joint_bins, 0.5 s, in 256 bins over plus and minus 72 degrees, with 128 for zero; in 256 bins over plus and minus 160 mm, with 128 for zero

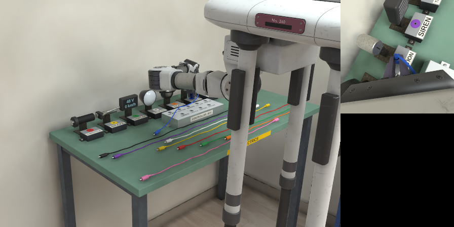R joints -12 82 95 80 -69 -49 -22, 838 -387 52, 37 -47 -80, -79 -61 -1, 12. Torso joints 667. Base. Camera -555 1044 732, 68 -63 -37, -67 -74 1

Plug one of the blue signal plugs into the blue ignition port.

127 132 126 131 126 125 127 61 129 128 128 128
